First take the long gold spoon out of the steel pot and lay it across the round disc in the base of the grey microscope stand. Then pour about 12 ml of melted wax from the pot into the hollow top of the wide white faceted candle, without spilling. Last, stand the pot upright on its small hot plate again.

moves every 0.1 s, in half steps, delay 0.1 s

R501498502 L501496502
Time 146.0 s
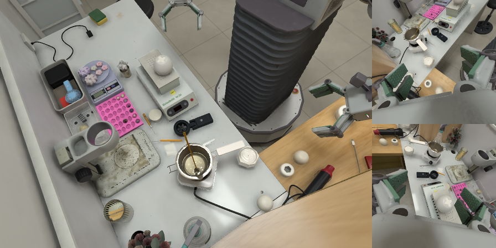C564 R483653415499563423400494497112e486681535 L575652328427567513514497599112e683671369

R500498500
R500500494500500500460
R500504478504498500460
R500508457507494501460
R499512434511492500460
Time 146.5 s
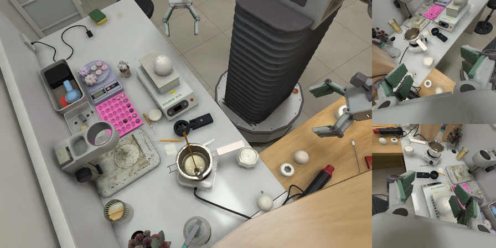C564 R483654410500566425400494495067e483680530 L575652328427567513514496599112e683671369

R499518416513490501466 L501498502
R499520406515490500500e473488388
R499520401515490500500e482488384
R499520401516490502500e487482387
R499522401516488502500
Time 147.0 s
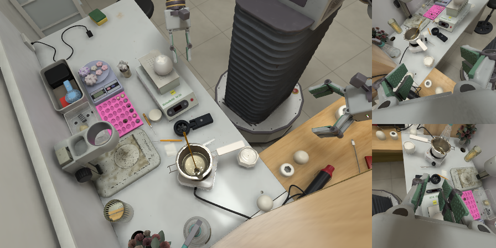C564 R482660385506576435401495486034e476677503 L575652328427568513514496599112e683671369

R499522401515488500500
R497522402515490500500
R497520402516490502500
R497520400516490502500
R498520404515490500500e521456397
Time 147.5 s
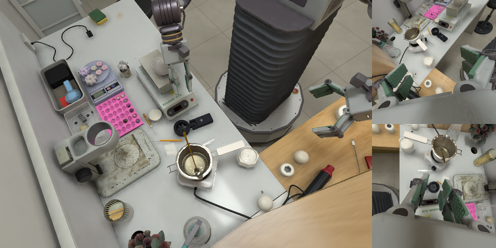C564 R482667359511585448403497475034e476667476 L575652328427568513514496599112e683671369

R499520410513490501500
R500518418512490502500
R500514429510492503500 L500496504
R501510448507496501500
R499504470504498500500
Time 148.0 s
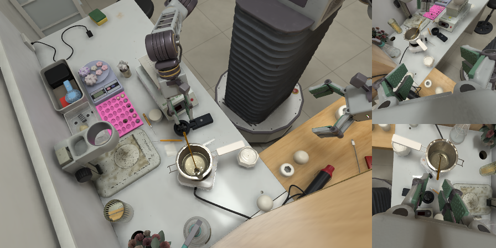C564 R481672338514590460405500467034e482655456 L575652328427567513514496599112e683671369

R499500487
hold
R501498502
hold
hold
hold
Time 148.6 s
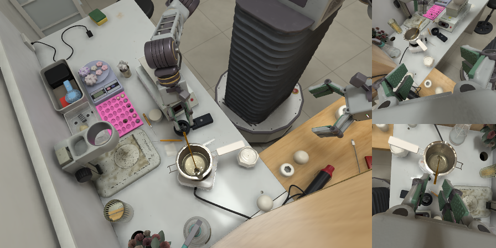C564 R481672336514591460406500467034e483653454 L575652328427567513514496599112e683671369

hold
R500494506
hold
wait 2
R500500500
R501504497
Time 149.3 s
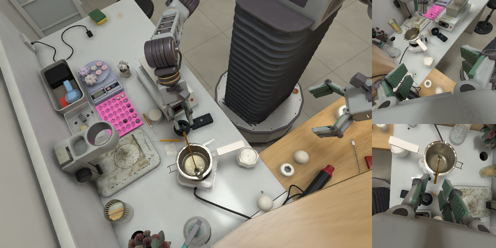C564 R481672336514591460406500467034e483653454 L575652328427567513514496599112e683671369

R504516490
R505526481
R507534474
R509536473
R507534475
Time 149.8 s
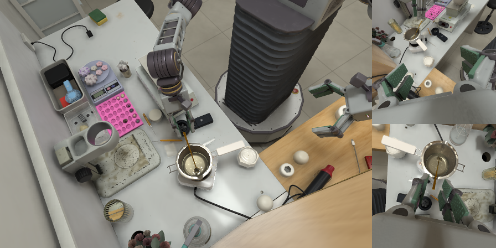C564 R482680331514591460406500467034e487653450 L575652328427567513514496599112e683671369

R507530480498502501500
R505520485
R505516491
R502508495
R502504499
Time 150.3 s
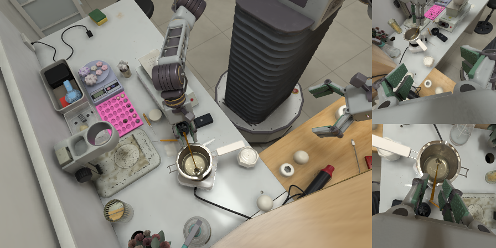C564 R484686326514591460405500468034e490653448 L575652328427567513514496599112e683671369

hold
hold
hold
R501496502500500500466
hold
hold
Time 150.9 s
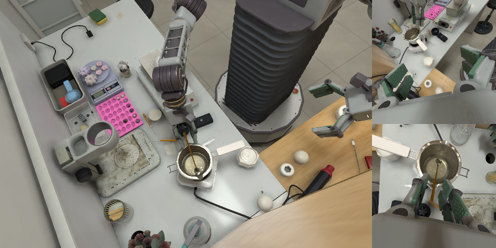C564 R484686326513591460405500468027e490653447 L575652328427567513514496599112e683671369

hold
hold
hold
hold
hold
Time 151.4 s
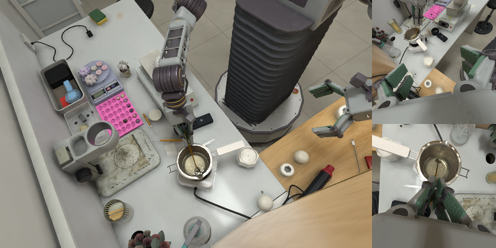C564 R484686326513591460405500468006e490653447 L575652328427567513514496599112e683671369

R500494504
R500488504
R500470504e505492491
R502452506
R504432509
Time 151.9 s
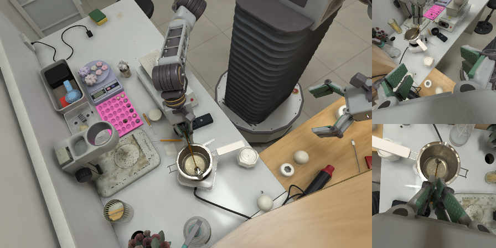C564 R484683326513591460405500468006e490652447 L575652328427567513514496599112e683671369

R502418510500502500500
R500420511499508498500
R497434510499516498500
R495460509497524499500
R491478506496530501500
